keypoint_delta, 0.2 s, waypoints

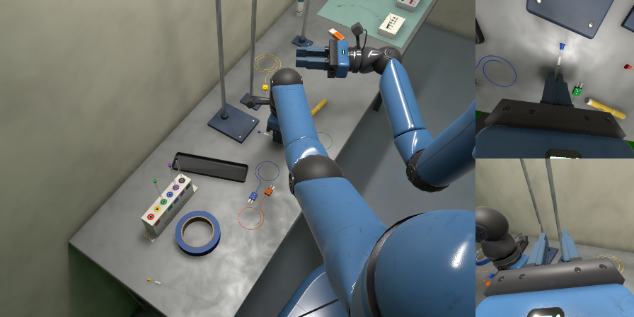R 162 741 799, -99 3 11, 11 -1 99, 28. L 112 927 670, 0 100 0, 42 0 91, 4. Base. Camera 946, -1 84 54, 100 1 0

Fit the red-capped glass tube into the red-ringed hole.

R496500506502523489497517489 L497478498495499506491499497 B500500500
